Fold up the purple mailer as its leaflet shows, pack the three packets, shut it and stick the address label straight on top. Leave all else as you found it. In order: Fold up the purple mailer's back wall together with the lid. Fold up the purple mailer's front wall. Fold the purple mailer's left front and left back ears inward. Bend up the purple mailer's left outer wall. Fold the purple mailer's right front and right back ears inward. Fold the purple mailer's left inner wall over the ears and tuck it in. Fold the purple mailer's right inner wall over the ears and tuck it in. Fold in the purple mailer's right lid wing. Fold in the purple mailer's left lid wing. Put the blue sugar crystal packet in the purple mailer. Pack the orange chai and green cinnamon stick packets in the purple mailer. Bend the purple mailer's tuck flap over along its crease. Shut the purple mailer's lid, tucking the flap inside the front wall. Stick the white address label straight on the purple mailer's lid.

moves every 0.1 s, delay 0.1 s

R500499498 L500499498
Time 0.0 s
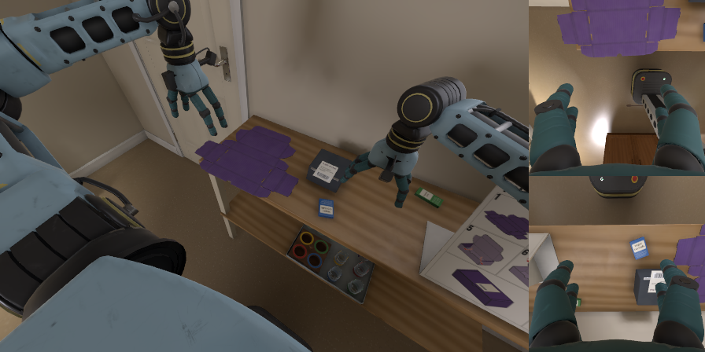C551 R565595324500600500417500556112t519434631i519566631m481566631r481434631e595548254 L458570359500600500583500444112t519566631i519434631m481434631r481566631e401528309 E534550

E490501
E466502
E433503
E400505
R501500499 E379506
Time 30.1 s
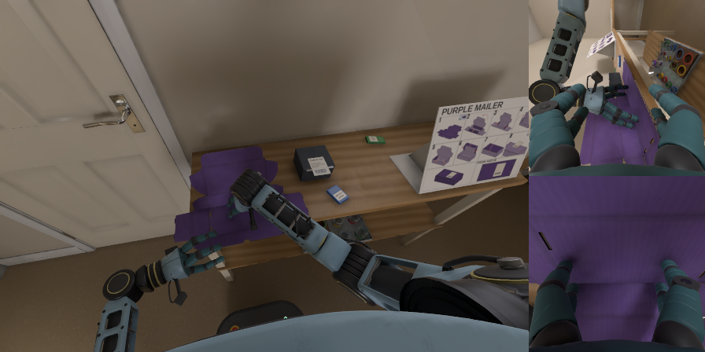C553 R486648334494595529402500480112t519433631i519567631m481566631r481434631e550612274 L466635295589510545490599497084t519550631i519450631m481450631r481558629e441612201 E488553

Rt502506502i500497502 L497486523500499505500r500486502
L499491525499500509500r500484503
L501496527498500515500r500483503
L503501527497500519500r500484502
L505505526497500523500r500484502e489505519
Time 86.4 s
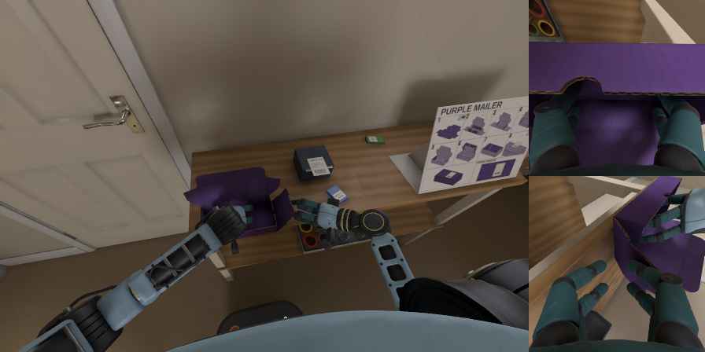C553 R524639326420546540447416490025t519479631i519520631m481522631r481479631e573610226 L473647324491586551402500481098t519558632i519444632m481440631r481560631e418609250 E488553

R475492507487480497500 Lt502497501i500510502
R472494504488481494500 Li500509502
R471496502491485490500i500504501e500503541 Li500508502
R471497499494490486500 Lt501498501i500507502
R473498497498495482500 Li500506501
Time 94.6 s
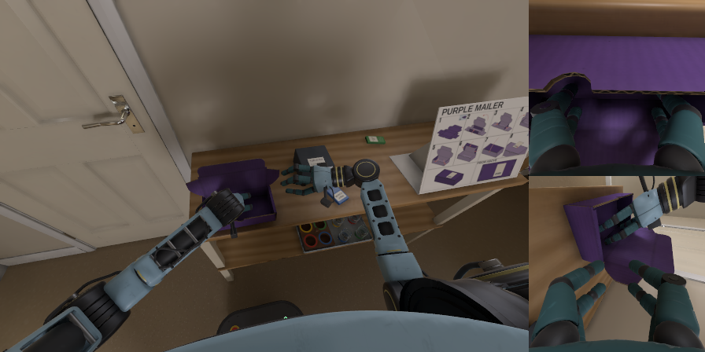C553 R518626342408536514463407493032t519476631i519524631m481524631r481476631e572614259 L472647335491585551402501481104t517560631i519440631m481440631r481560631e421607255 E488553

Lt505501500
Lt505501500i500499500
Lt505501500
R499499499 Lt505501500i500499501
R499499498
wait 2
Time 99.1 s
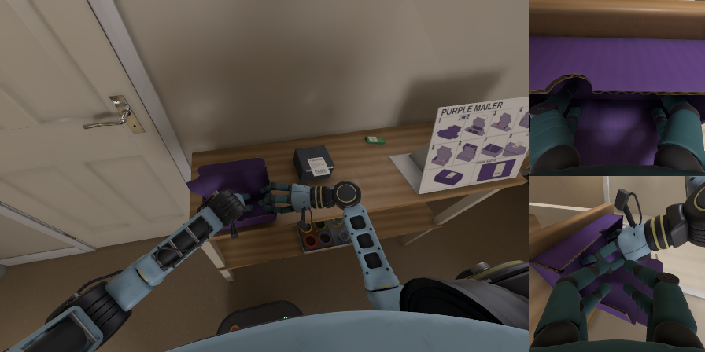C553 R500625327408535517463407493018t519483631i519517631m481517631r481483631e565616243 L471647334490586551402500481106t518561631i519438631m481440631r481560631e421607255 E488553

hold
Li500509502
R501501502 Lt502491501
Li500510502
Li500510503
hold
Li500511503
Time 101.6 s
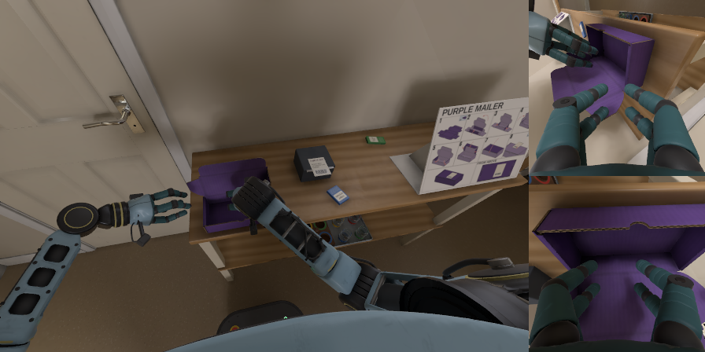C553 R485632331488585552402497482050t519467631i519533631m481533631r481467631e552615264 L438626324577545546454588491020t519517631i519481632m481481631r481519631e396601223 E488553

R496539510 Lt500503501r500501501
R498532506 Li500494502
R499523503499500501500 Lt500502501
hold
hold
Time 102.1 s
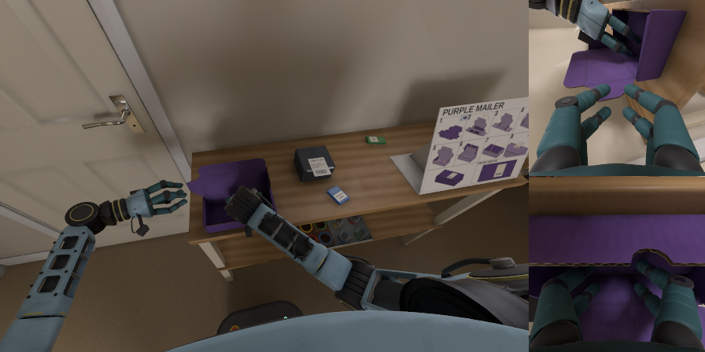C553 R483646335491586551402501482050t519467631i519532631m481533631r481467631e550614265 L436626332585523547476597496018t519517631i519483631m481484631r481516631e402605231 E488553

hold
L501500501
Ri500502501
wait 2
Rt501501501 L501500501
L502500501
Ri500503502
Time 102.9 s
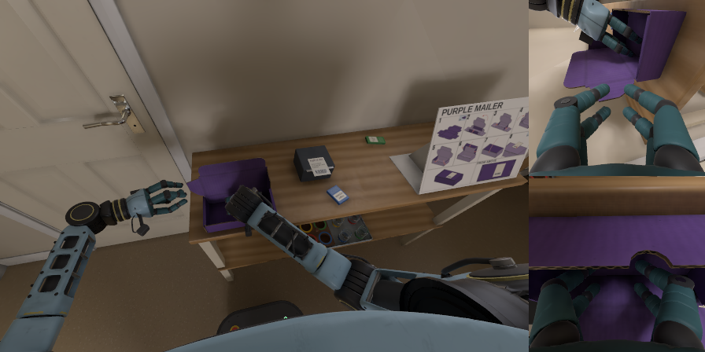C553 R482647336491586550402500482049t518467631i519532630m481533631r481467631e550614266 L436626332585523547476597496018t519517631i519483631m481483631r481517631e402605231 E488553

hold
hold
hold
L510500507500500497500
Ri500504501 L519500511501501494500
L522500507501501493500
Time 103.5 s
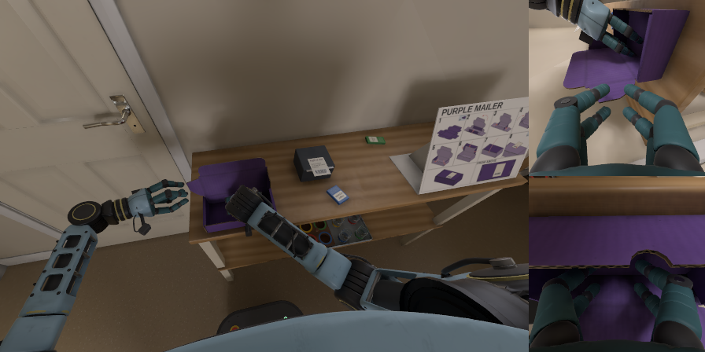C553 R482646336491586550402500482049t519467631i519532631m481533631r481467631e550614266 L437626333585522547477597496018t519517631i519483631m481483631r481517631e403605232 E488553

L519499499
L514500487500500497500
Ri500504501 L512499479
L514499476m500499500
L518499478
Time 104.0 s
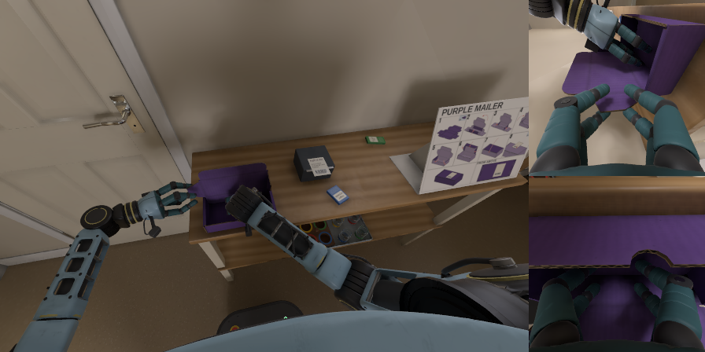C553 R482646336491586550402500482049t519467631i519532631m481533631r481467631e550614266 L444626330587517547483598497018t519517631i519483631m481483631r481517631e406608230 E488553

Rt501500500i500505501 L523500483
L526500489
L529500496
L529499504m500496501
Ri500506501 L527500512
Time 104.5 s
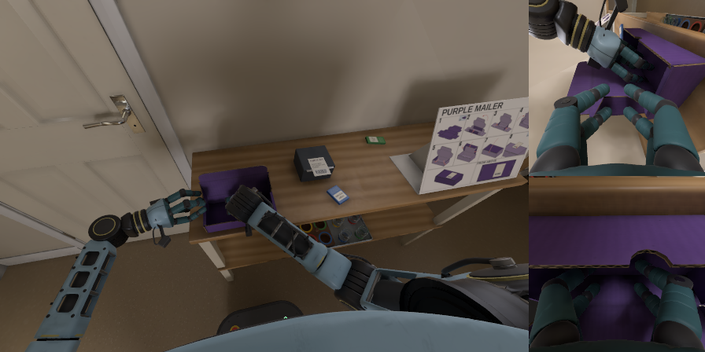C553 R483647336491586550402500482049t519467631i519532631m481533631r481467631e550614266 L453626325587516547483599497018t519517631i519483631m481485630r481517631e408609223 E488553

L523500519m500496502
Ri500506501 L518500524
L513501525
Ri500506501 L508500520m500498501
R501507500 Lm500499500
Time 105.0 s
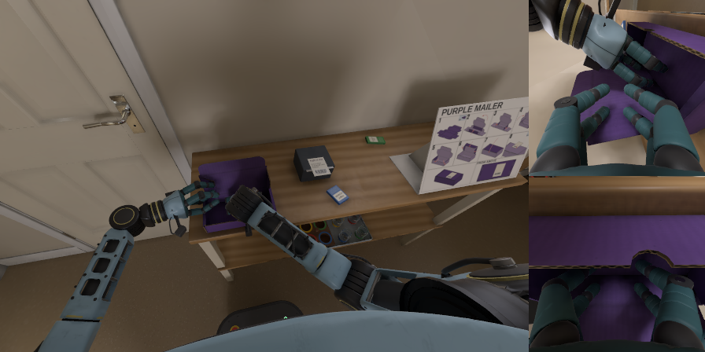C553 R482647336491586550402500482049t519467631i519533631m481533631r481467631e550614266 L461626332587516547484599497018t519517631i519483631m481482632r481517631e412611230 E488553

Ri500506501 L502500505m500501499
L501500500m500502499
Rt500499500 L499500490500500501500
L496499478500500503500
L495499470499499506500e484494469
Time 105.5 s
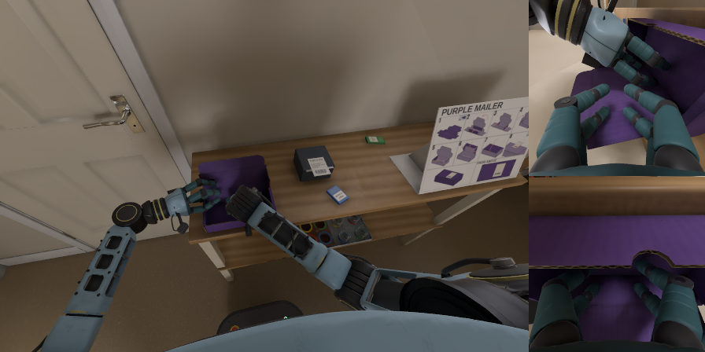C553 R482647336491586550402500482049t519467631i519533631m481533631r481467631e549614266 L461626333587517547483598497018t519517631i519483631m481483631r481517631e412611232 E488553

Ri500506501 L495499468499498510500
L497499469498498514500
R501507500 L499498472498498516500
Rt501499501i500507501 L500498480498499512500
hold
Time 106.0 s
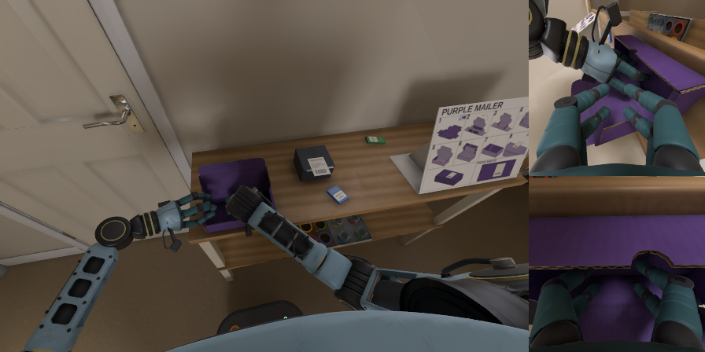C553 R482646336491586550402500482049t518467631i519533631m481533631r481467631e550614266 L459625320581532549467594494018t519517631i519483631m481483631r481517631e405607219 E488553

L501499497500500502500
hold
hold
hold
R503488497497500500500t501489501i500516501m500508500r500492500 L494500495498500507500
R505470493494500499500t501483500i500522500m500512500r500488500 L487500490496501515500
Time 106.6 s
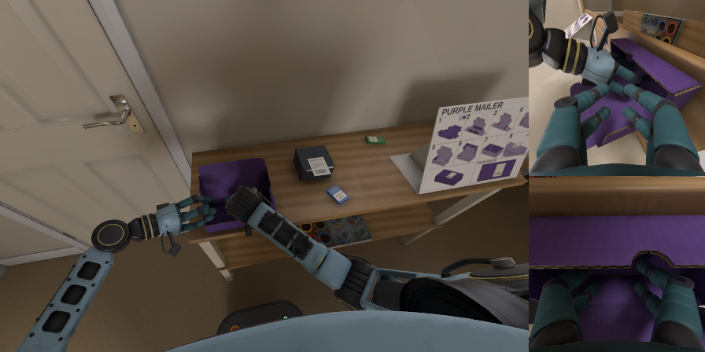C553 R482646336491586550402500482049t519468631i519533631m481533631r481467631e549614266 L459625319580535549464593494018t519517631i519483631m481483631r481517631e402605217 E488553

R508453487492499499500t500483499i500520499 L482500485494501520500
R514449479493498499500t499495499i500504499 L480500483494501522500
R525457471495496499500t499502500i500495500 L481500482494501522500
R537469466497495499500i500493500 L481500483494501523500
R551480474498493499500i500495500 L482500483493501523500
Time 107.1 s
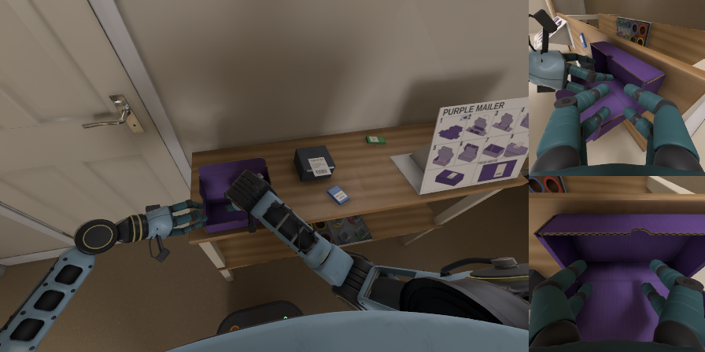C553 R487632329491590543402500480081t519453631i519550631m481544631r481456631e550614267 L452626313569557545442581488018t519517631i519483631m481483631r481517631e393597215 E488553

R561487487499492499500t500501500e547503482 L481501484493501523500
R569491500499492500500 L481501484493501522500
R572494508499492500500 L481502484493502522500
R573496516500492499500 L481502483493501522500
R571498522500492499500 L481502484493501523500
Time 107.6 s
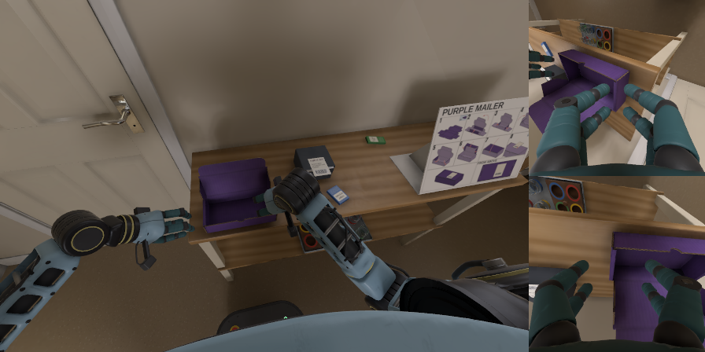C553 R510626324487591540405499470075t518455631i519545631m481545631r481456631e568615260 L444627306548579538420557483018t519517631i519483631m481483631r481517631e386589216 E488553

R569501528501492499500e543487493 L482502483493501523500
R567503532500492499500e536486495 L482502484493501523500
R566505534501492499500e532486497 L481503483493501523500
R566505535501492500500e529485501 L481503483494501523500
R564508534501492500500e526486502 L481503483493501522500
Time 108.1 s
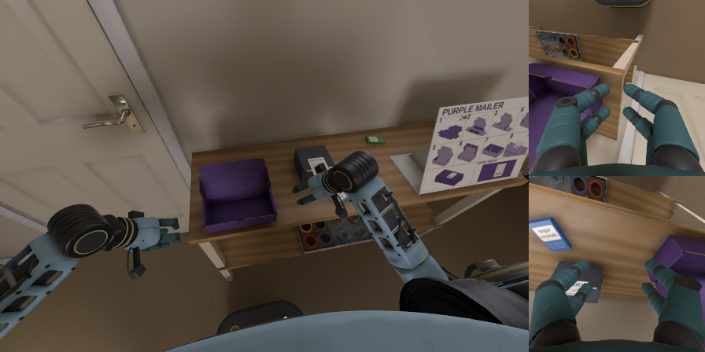C553 R537627335483591538409500459074t518455631i519545631m481545631r481456631e585609257 L435628300520593529406527480018t519517631i519483631m481483631r481517631e382585220 E488553

R561513531501492500500e521487503 L482502485494501521500
R553527525501492500500e515490498 L487502489495501515500
R543539517501493499500 L493501493497501509500
R528534509500495499500
R514521503 L500500498
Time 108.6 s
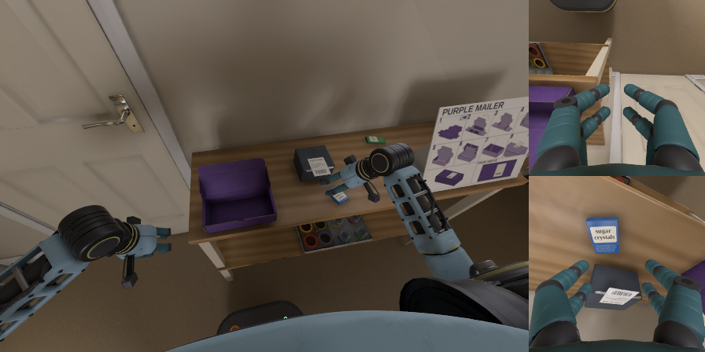C553 R561635347477591536415499448074t518455631i519545631m481545631r481456631e593604257 L428629294496597522402501480018t519517631i519483631m481483631r481517631e381584223 E488553

hold
hold
hold
hold
hold
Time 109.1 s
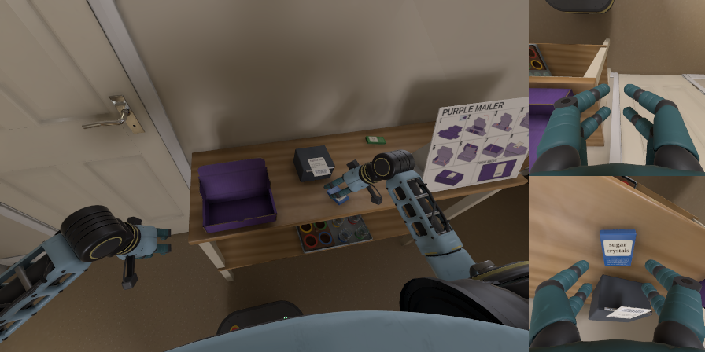C553 R564640348477591535416500446074t518455631i519545631m481545631r481456631e594604256 L428630294495597522402499481018t519517631i519483631m481483631r481517631e382585224 E488553

hold
R500499498
L499500498
R500499498
hold
L500499499
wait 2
R501506500501500500500
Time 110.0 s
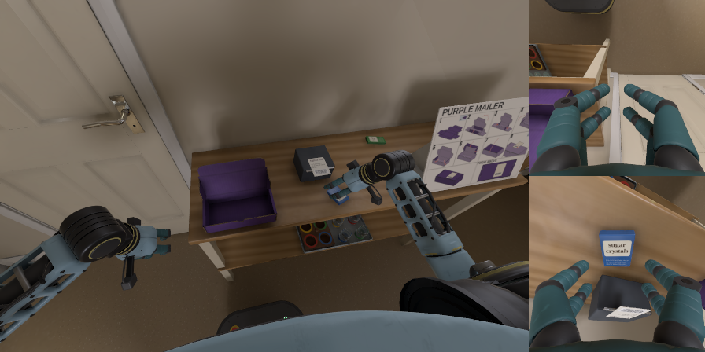C553 R564640348477591535416500446074t518455631i519545631m481545631r481456631e594604256 L427630294495597522402500481018t519517631i519483631m481483631r481517631e381584223 E488553

R501513501
R501519501
R501520501
R501515500
hold
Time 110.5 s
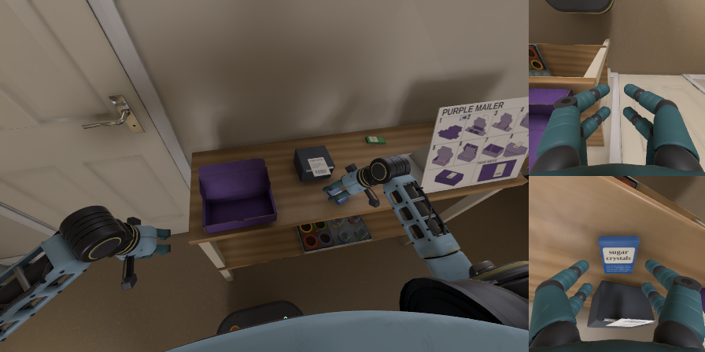C553 R564644349477591536416500446074t518455631i519545631m481545631r481456631e593605255 L427630294495597522402500481018t519517631i519483631m481483631r481517631e381584223 E488553

hold
hold
hold
Rt500505500i500494500m500494500r500506500
Rt500511500i500488500m500488500r500512500
Rt500511500i500488500m500488500r500512500
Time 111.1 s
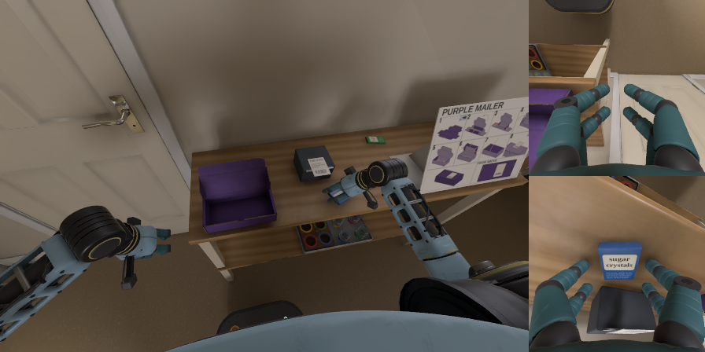C553 R565647349477591536416500446073t518456631i519545631m481544631r481456631e593605255 L427630294495597522402500481018t519517631i519483631m481483631r481517631e381584223 E488553

Rt500511500i500488500m500488500r500512500
Rt500508500r500507500
Rt500504499i500494499m500494499r500506499
Rt500506498i500491498m500491498r500509498
Ri500491498
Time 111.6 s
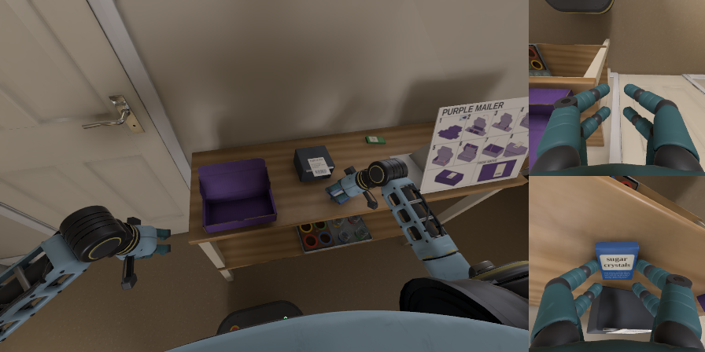C553 R565647349477591536416500446046t518470631i519531631m481529631r481471631e593605255 L427630294495597522402500481018t519517631i519483631m481483631r481517631e381584223 E488553

Rt500506499i500491499m500493499r500507499
Ri500491499
hold
hold
R499485500
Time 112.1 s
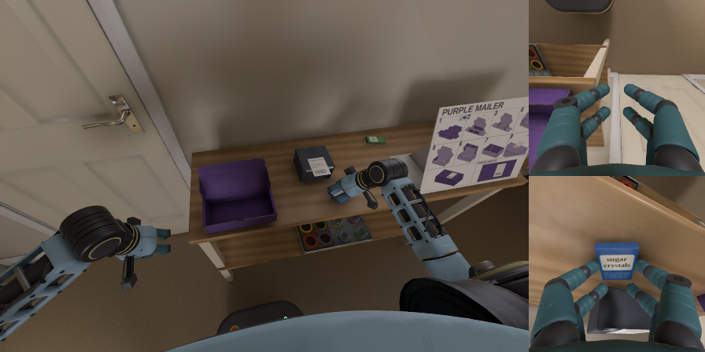C553 R565647349477591536416500446044t518471631i519530631m481521629r481479629e593605255 L427630294495597522402500481018t519517631i519483631m481483631r481517631e381584223 E488553

R496471499500501500500e502499506
R490457497500502500500e501498508
R482453493500504500500e498500509
R470457487500506500500
R458467481500507500500 L500500499
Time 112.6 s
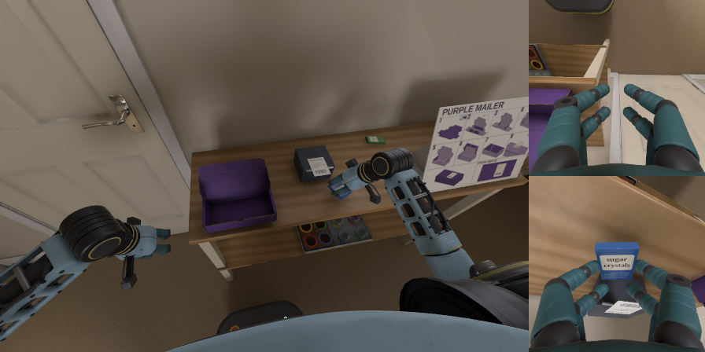C553 R562636348478591536415500448044t518471631i519530631m481521629r481480629e594604256 L427629294495597522402499481018t519517631i519483631m481483631r481517631e381584223 E488553

R448478476500507501500
R442487473500507501500e478513503
R439491472500507501500e473514503
R438493471500508501500e469515505
R438494471500508501500e467513506
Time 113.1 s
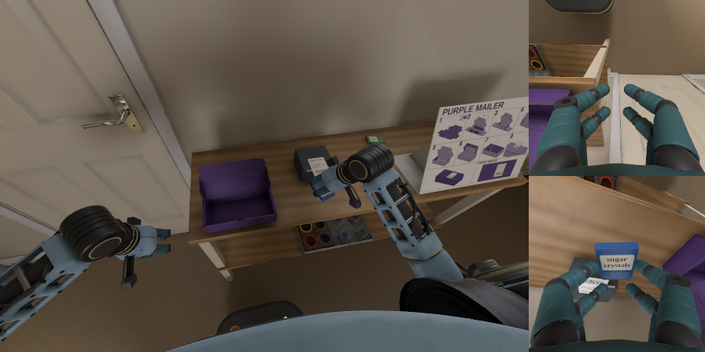C553 R542627340482591538410501457044t518471631i519530631m481521629r481480629e587608258 L427629294495597522402499481018t519517631i519483631m481483631r481517631e381584224 E488553

R438495472500507501500e463513508
R437497475500507500500e459511510
R436499479500507500500e455510512
R434501483500507501500e451507512
R434503486500507501500
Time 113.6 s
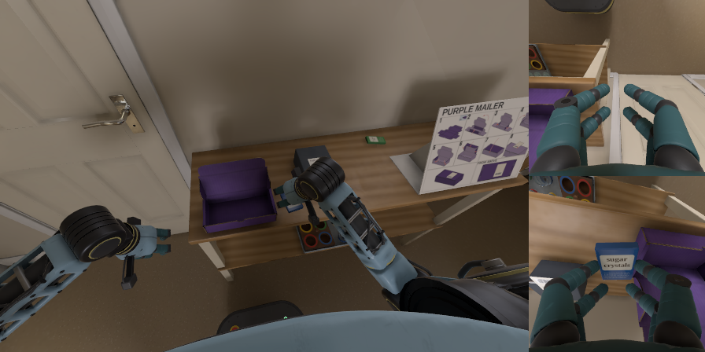C553 R519625330486591540406501466044t518471631i519530631m481521629r481480629e572613262 L428629294495597522402499481018t519517631i519483631m481483631r481517631e382584224 E488553

R434505490500507501500
R435506495500507501500
R436509505500507501500
R441511512500507501500
R458509512
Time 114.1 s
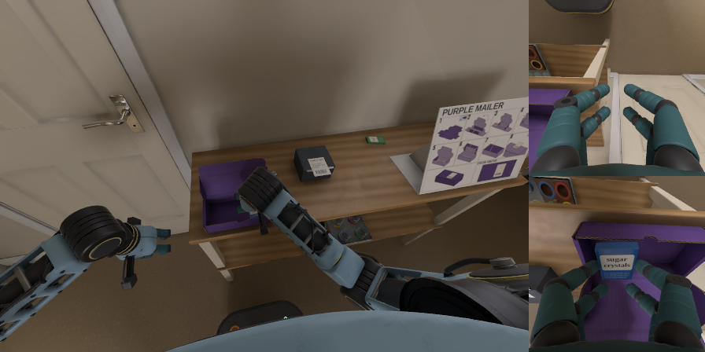C553 R489628327491591541402501478044t518471631i519530631m481521629r481480629e551614267 L428630294495597522402500481018t519517631i519483631m481483631r481517631e382585224 E488553

hold
hold
hold
hold
hold
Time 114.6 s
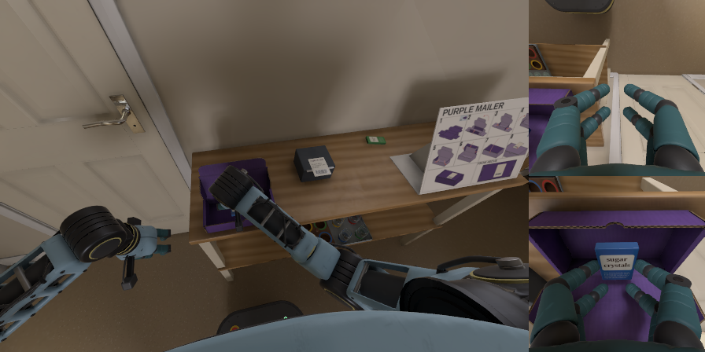C553 R479630330493591542402500482044t518471631i519530631m481521629r481480629e543612270 L428630294495597522402500481018t519517631i519483631m481483631r481517631e382585223 E488553

hold
hold
R502500500
hold
R502500500
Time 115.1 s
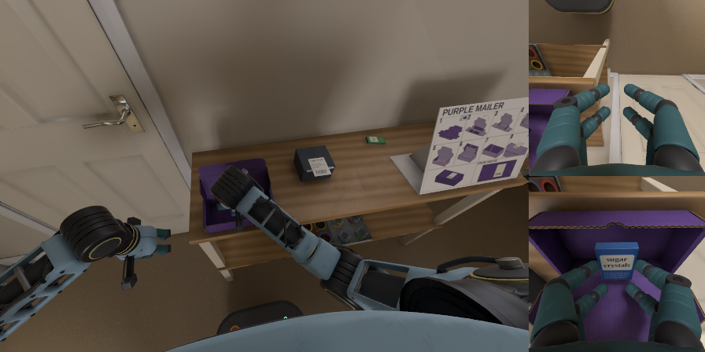C553 R479630330492591542402500482044t518471631i519530631m481521629r481480629e543612270 L428630294495597522402500481018t519517631i519483631m481483631r481517631e382584223 E488553

hold
hold
R501512502
R500525505
R500534507
R500535507
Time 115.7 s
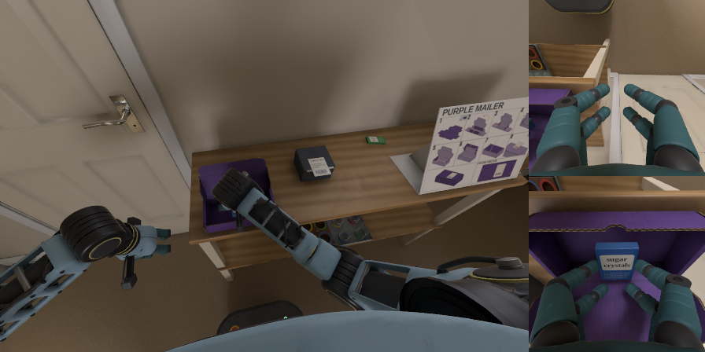C553 R479635331492591542402500482044t518471631i519530631m481521629r481480629e543612270 L428630294495597522402500481018t519517631i519483631m481483631r481517631e382585224 E488553

R500530506
R500524504
R500515502i500490498
hold
R501502500
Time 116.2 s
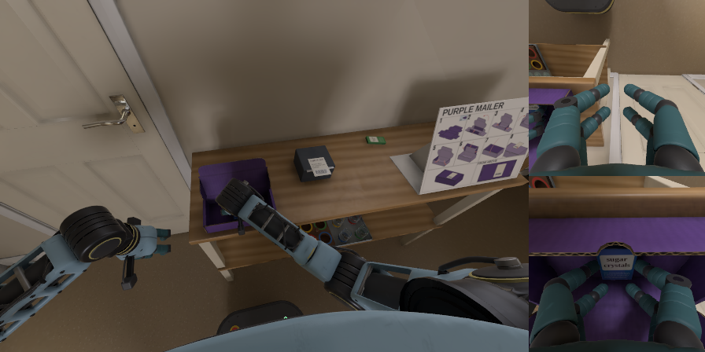C553 R478646333493591542402500482044t518471631i519530631m481521629r481480629e545612269 L428630294495597522402500481018t519517631i519483631m481483631r481517631e382584223 E488553

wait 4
R501498499
hold
hold
hold
Rt500504500i500493499
Rt500501500i500498500
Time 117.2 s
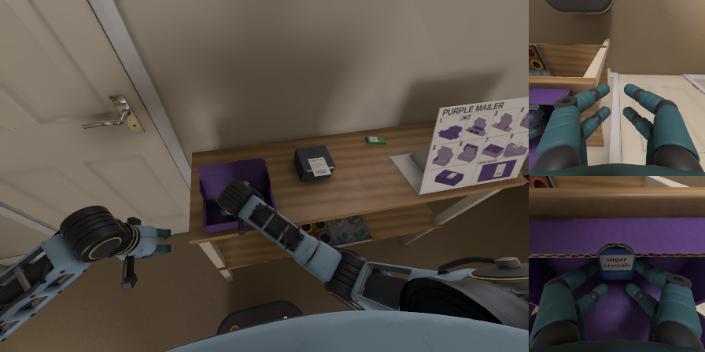C553 R478646333492591542402500482044t518471631i519530631m481521629r481480629e545612269 L428630294495597522402500481018t519517631i519483631m481483631r481517631e382584223 E488553

Rt500499500i500501500m500501500r500499500
Rt500497500i500503500m500504500r500497500
Rt500495500i500505500m500506500r500494500
Rt500489500i500511500m500516501r500484501
Rt500493500i500507500r500485501
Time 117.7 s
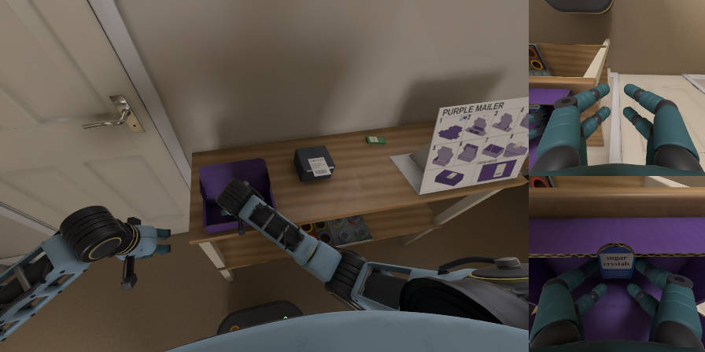C553 R478646333492591542402500482050t518467631i519533631m481524630r481477629e545612269 L428630294495597522402500481018t519517631i519483631m481483631r481517631e382584223 E488553

Rt500497500i500504500m500512501r500488501
hold
Rr500497501
hold
hold
R501497498r500499500
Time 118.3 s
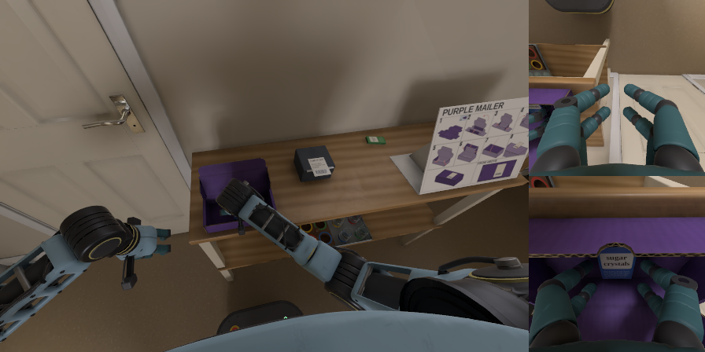C553 R478646333492591542402500482062t518461631i519539631m481538631r481462631e545612269 L428630294495597522402500481018t519517631i519483631m481483631r481517631e382584223 E488553

R503481495
R506464490
R513454486500499500500
R522455483500497500500e509503497
R538464483500493500500e524505493
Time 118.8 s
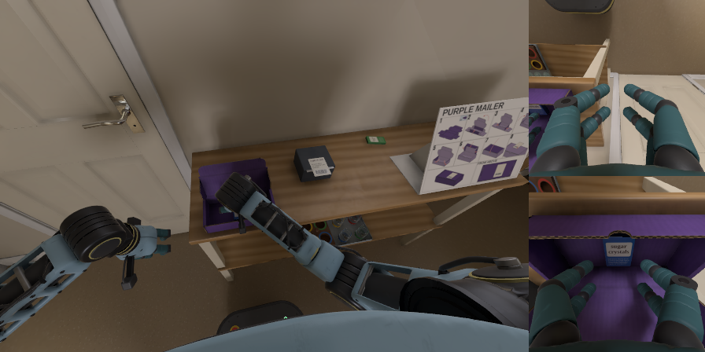C553 R480635330492590542402500481062t518461631i519539631m481538631r481461631e545612269 L428630294495597522402500481018t519517631i519483631m481483631r481517631e382584223 E488553

R552474484500489500500e540506489
R563483492500486499500e552504489
R569489499500485499500
R572492506500485499500
R572494509500485499500
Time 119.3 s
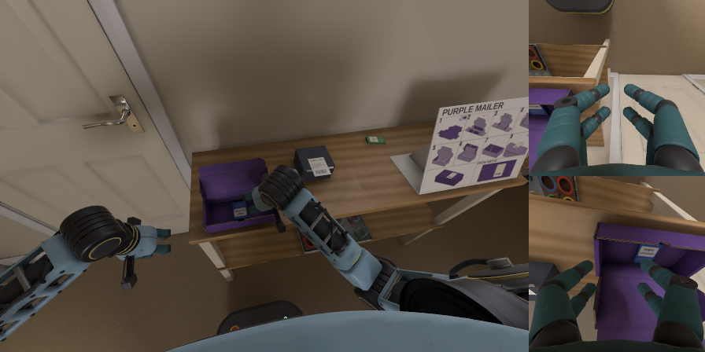C553 R502626327485590540406499465062t518461631i519539631m481538631r481461631e561614265 L428630294495597522402500481018t519517631i519483631m481483631r481517631e382585224 E488553

R573496506500485499500e559488482
R573498502500485499500e558485475
R573500496500485499500e556481467
R572501493500485499500e553477462
R572502491500485499500e547474459
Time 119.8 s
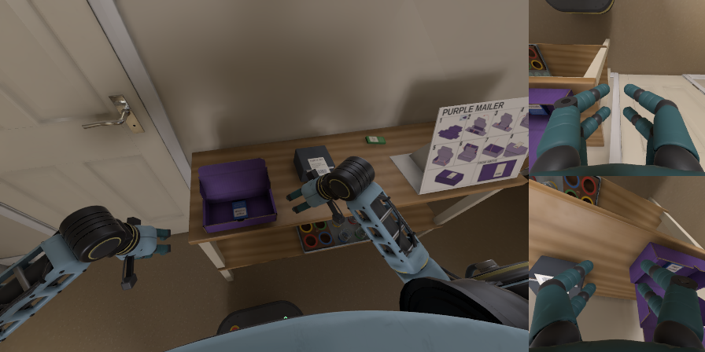C553 R531625328477591535416499446062t518461631i519539631m481538631r481461631e585609256 L428630294495597522402500481018t519517631i519483631m481483631r481517631e382584223 E488553

R572502490501486499500e539474459
R572503490501486499500e530476460
R572503490500486499500e522478464
R572503490500486499500e515481469
R568503490500486500500
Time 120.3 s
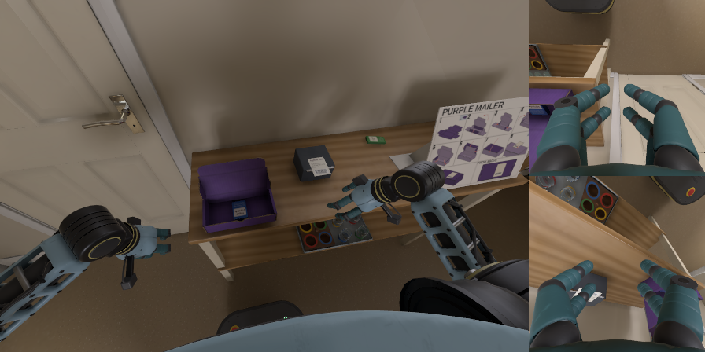C553 R560626324470590530429500429062t518461631i519539631m481538631r481461631e600599240 L427629294495597522402500481018t519517631i519483631m481483631r481517631e381585224 E488553

R549502493500490500500
R528501495
hold
hold
hold
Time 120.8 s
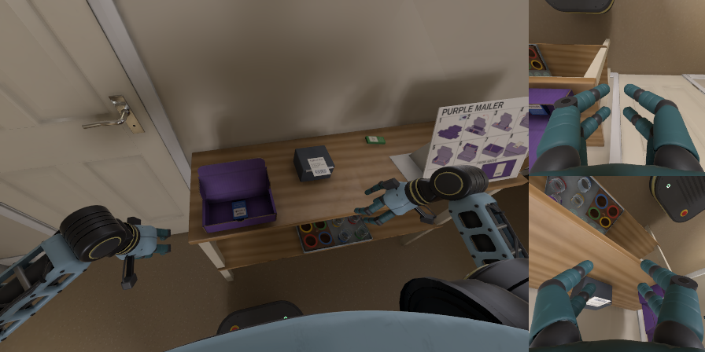C553 R575627322466590527437500422062t518461631i519539631m481538631r481461631e603595233 L427629294495597522402500481018t519517631i519483631m481483631r481517631e381585224 E488553

hold
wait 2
R499501499
hold
hold
R499500499
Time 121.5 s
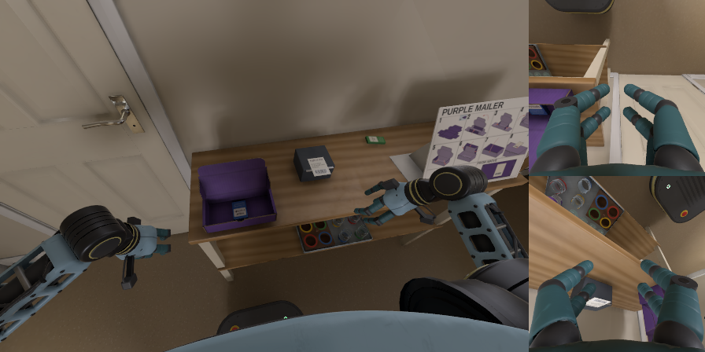C553 R575627322467591526437500422062t518461631i519539631m481538631r481461631e603595233 L427629294495597522402500481018t519517631i519483631m481483631r481517631e381585224 E488553

hold
hold
R500499499 B500498499
B501494499
B502488498
B503482497
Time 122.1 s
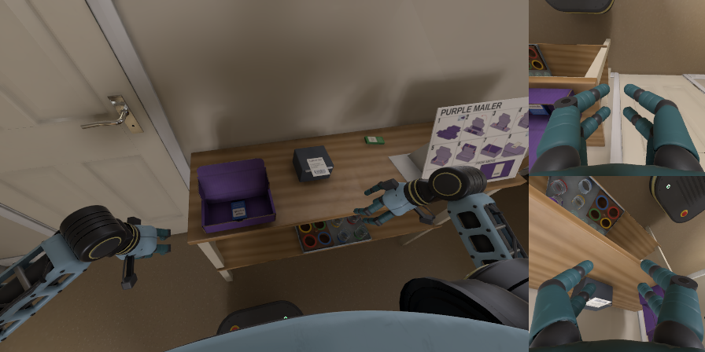C553 R575627322467591527437500422062t518461631i519539631m481538631r481461631e603595233 L428630294495597522402500481018t519517631i519483631m481483631r481517631e382585224 E489553

B504475495
B505469494
B505463493
B506457492
B507452491
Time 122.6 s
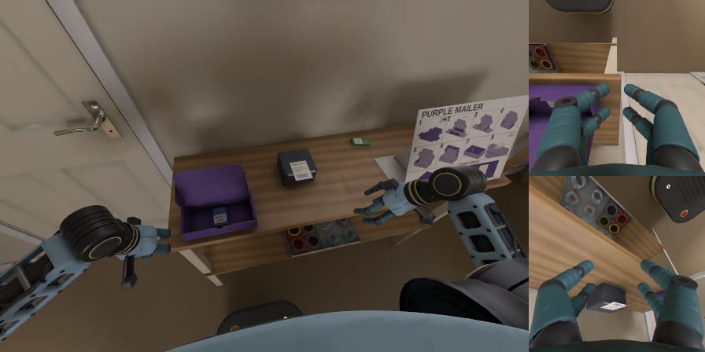C553 R575627321467591527437500422062t518461631i519539631m481538631r481461631e601595233 L428630294495597522402500481018t519517631i519483631m481483631r481517631e380585223 E489553

B508448490
B508444490
B509440489
B509436488
B509433487
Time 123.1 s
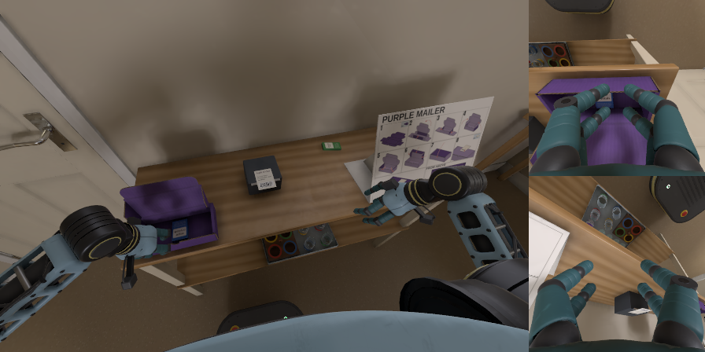C553 R575627322467591527437500422062t518461631i519539631m481538631r481461631e600595233 L428630294495597522402500481018t519517631i519483631m481483631r481517631e379585222 E489553

B510431487
B510429487
B510428487
B510428487
B511428487
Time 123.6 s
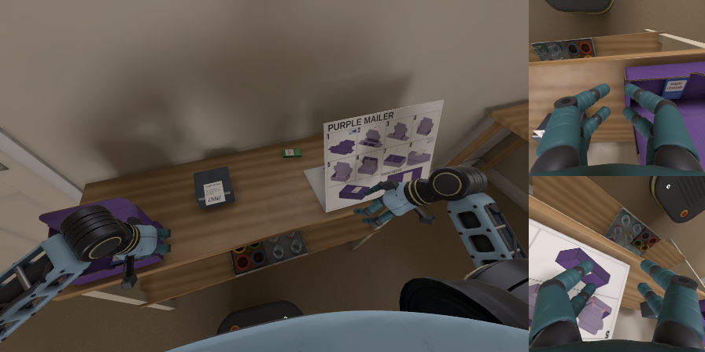C553 R575627321467591526437500422062t518461631i519539631m481538631r481461631e599595232 L427630294495597522402500481018t519517631i519483631m481483631r481517631e378585222 E488553

B511428487
B510430487
B509432487
B509434487
B509437488
